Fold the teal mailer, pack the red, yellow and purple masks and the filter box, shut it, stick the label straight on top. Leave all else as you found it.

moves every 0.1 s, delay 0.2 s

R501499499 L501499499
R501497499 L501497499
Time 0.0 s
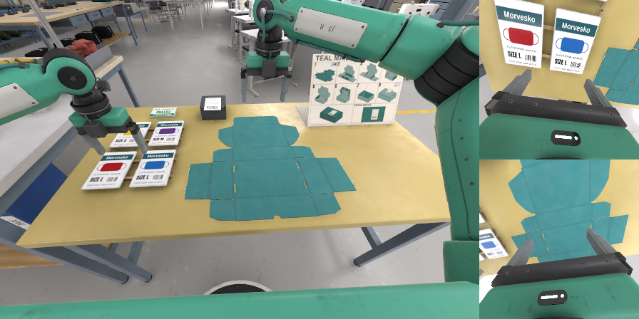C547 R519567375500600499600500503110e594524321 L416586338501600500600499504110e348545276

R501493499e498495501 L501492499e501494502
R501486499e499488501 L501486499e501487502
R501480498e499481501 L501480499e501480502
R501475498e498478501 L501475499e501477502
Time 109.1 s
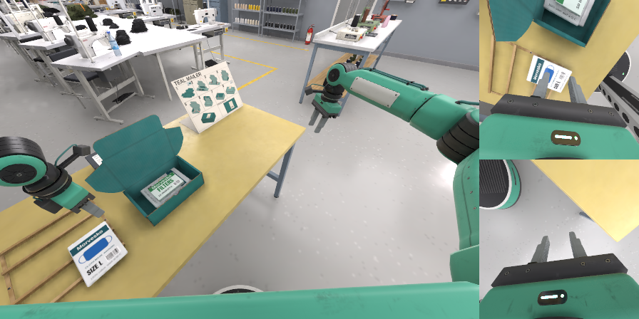C547 R579610397486599497483500599042e622554312 L397611306501600508590502457040e342521235

L496502497501496497500e492529488
L500504498501497496500e492533491
L503505499501498496500e493535495
L506505501501499496500e494534499
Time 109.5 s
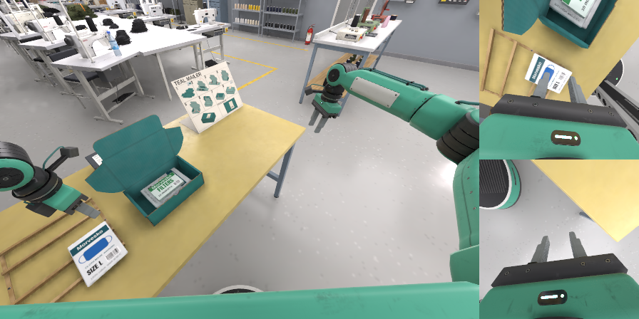C547 R580610397486599497483500599042e622554312 L394611305505599510593499464040e339531227

L508505502500500496500e494536502
L511504503500501496500e496535507
L514503505500502496500e496533510
L516503506501503497500e498532514
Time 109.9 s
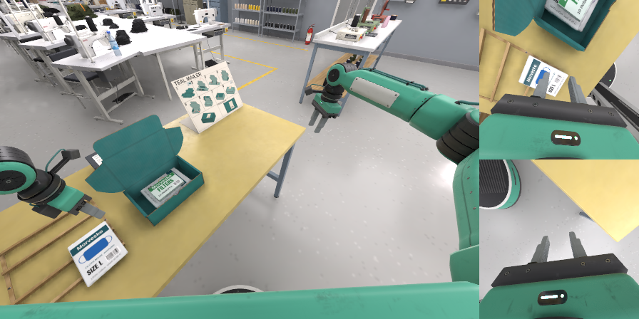C547 R580610397486599497483500599042e622555312 L397614306512599511593493465040e337544225

Re498497501 L517502507501504497500e499531516
L517501507501505498500e500529520
L518500508501505499500e501525523
L518499509501505499500e502519525
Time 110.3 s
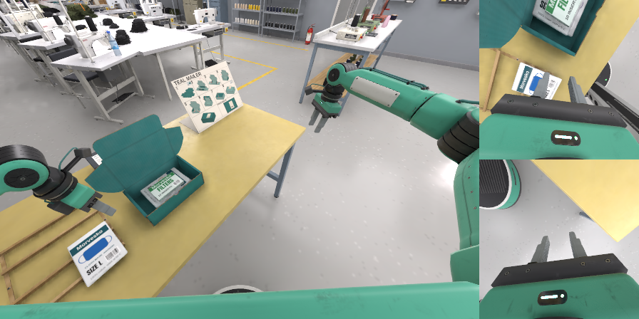C547 R579610397486599497483500599042e622554312 L404615309517598511591489460040e336555230

L518498509501506500500e502514525
L517496508501507501500e504511527
L517495508501507502500e503509526
L516496507501506502500e505505527
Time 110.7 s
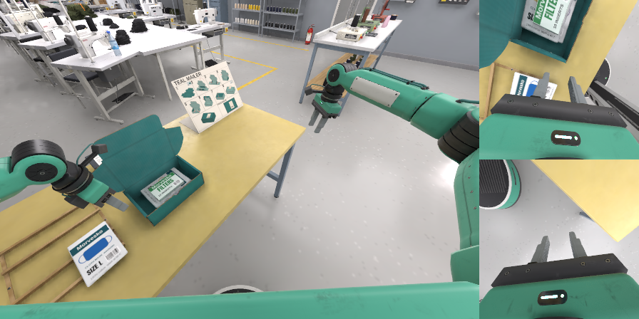C547 R580610397486599497483500599042e622554311 L411615313518598510587489453040e337563239

L515495507501506502500e505503526
L513494506501505503500e505503524
L511494506501505503500e505501522
L510495505501505503500e505497521
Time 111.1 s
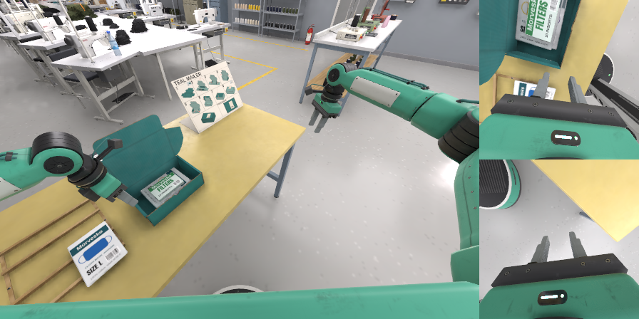C547 R579610397486599497483500599042e622553311 L417613316516598510583492445040e338565249

L508495504501505503500e505496519
L507495504501504503500e505497517
L506495503501503503500e505498515
L505496502501502502500e504497512
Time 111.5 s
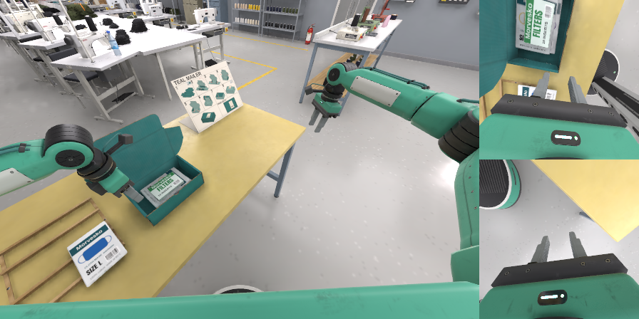C547 R579610397486599497483500599042e622553311 L421611319512599510579496439040e340564257

L504497501501502502500e503496510
L503497501
L502497501500501501500
hold
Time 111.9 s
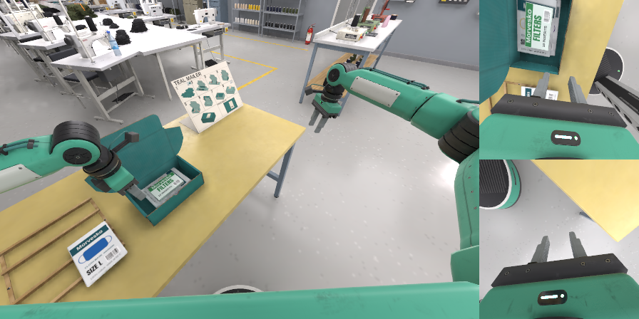C547 R579610397486599497483500599042e622553311 L423610320509599511577500437040e341563261

hold
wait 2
L501500500500501500500 B500500501
L502500501 B500500503
L503499501500501500500 B500499504
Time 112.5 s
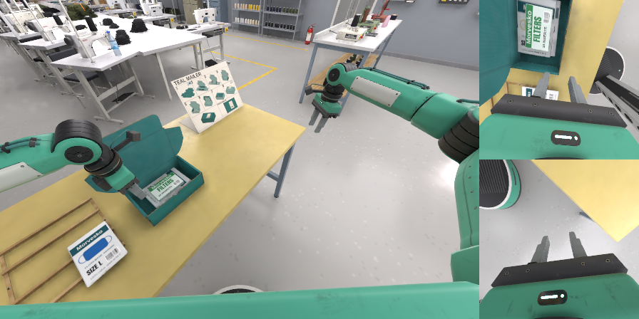C547 R579610397486599497483500599042e622553311 L423610320509599511577500436040e342562263

L504499502 B500499505
L505499503500501500500 B500499507
L506499504500502500500 B499499508
L506499504500502500500 B499499509
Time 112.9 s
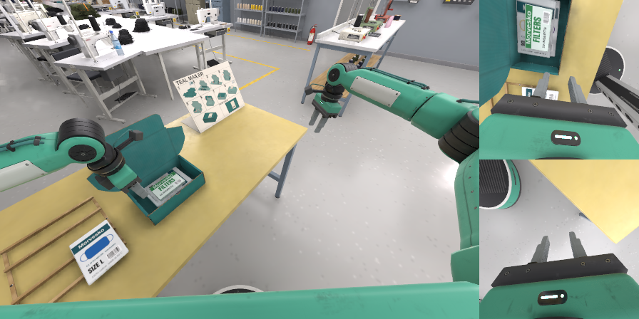C547 R579610397486599497483500599042e622553311 L425610321509599510576500435040e343563265

L507499504501502500500 B499499511
L508499505501503500500 B500499512
L509499507500503500500 B500498513
L510499508500503500500 B500498514
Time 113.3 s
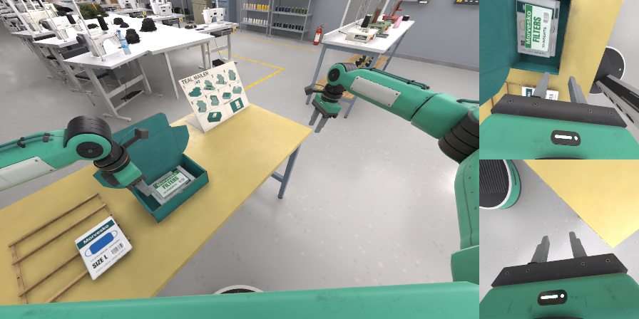C547 R579610397486599497483500599042e622553311 L427610324509599510574500433040e344563269

L511499508500503500500 B499498516
L512499507500503500500 B499498517
L512499507500503500500 B499498518
L513500508500504500500 B499498519
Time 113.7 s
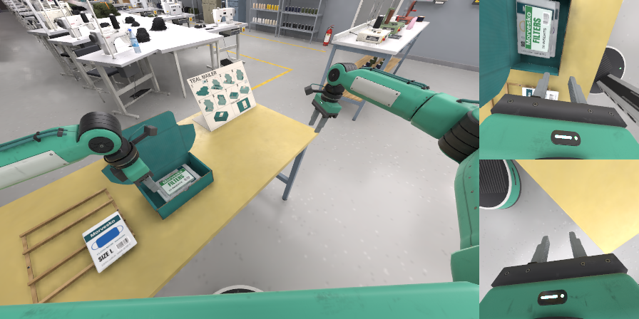C547 R579610397486599497483500599042e622553310 L432610327510599509571500429040e347564275

L513500509501504500500 B499498519
L514499509501504500500 B500498520
L516499509500505500500 B500498521
L516499509500505500500 B499497522
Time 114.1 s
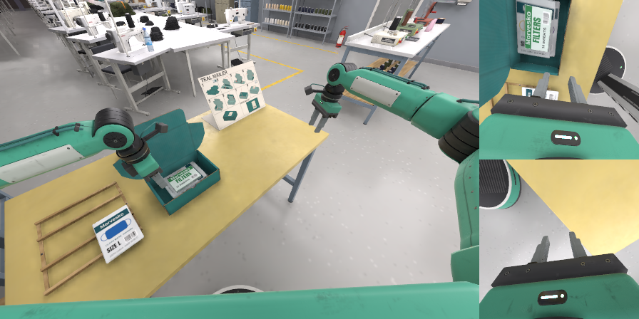C547 R579610397486599497483500599042e623553310 L437610331510599509567500426040e351565281

L517499509500504500500 B499497523
L518499508500504499500e513499518 B499497524
L518499509500505499500 B499497524
L517499509501505500500 B499497525
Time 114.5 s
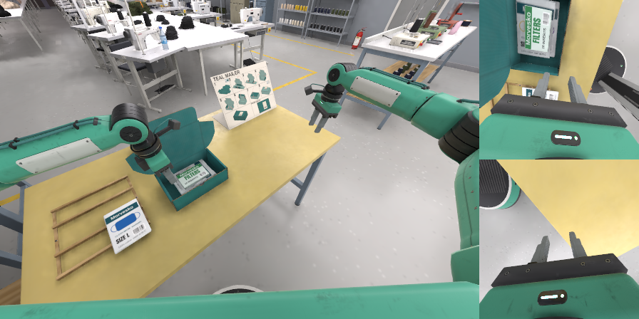C547 R579610397486599497483500599042e622553311 L443610334510599508562500422040e356566288

L519499509501505500500 B499497525
L520499509500505500500 B499497525
L520499508500506500500 B499497525
L520499507500505500500 B499497526
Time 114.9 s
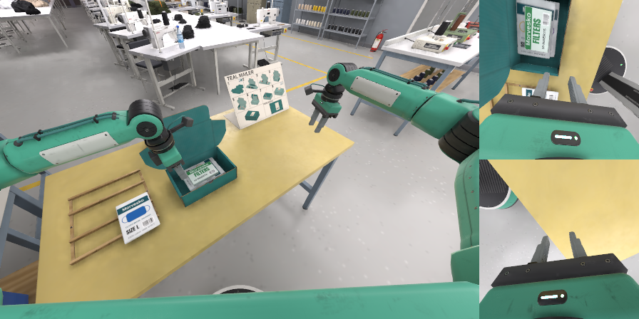C547 R579610397486599497483500599042e623553310 L452610339512599508556500417040e362566296

L520499507500505500500 B499497526
L520499507500505500500 B499497526
L520499507501505499500 B499497526
L520500506501505499500 B499497526
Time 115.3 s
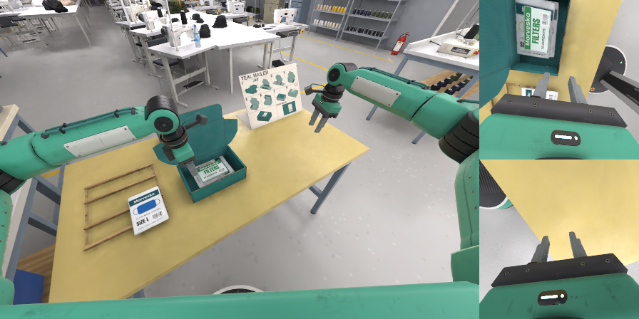C547 R579610397486599497483500599042e623553310 L461610343512599506549500413040e369567303

L520499506500505500500 B499497525
L521499505500505500500 B499497525
L521499505500505500500 B499497525
L520499504500505500500 B499497525
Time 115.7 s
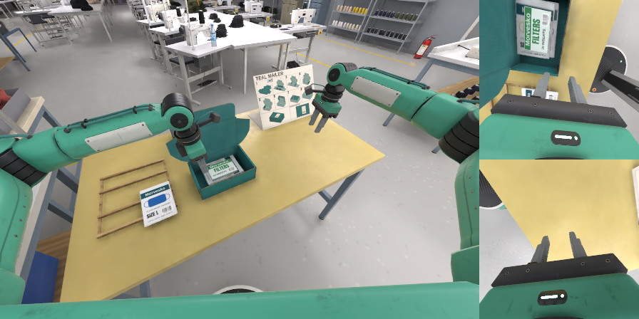C547 R579610397486599497483500599042e623553310 L469610346512599506543500410040e377567309

L519499504500505500500 B499497524
L518499503501505500500 B499497523
L518499503501505500500e517499510 B499498522
L518499502500505499500e516499509 B499498522
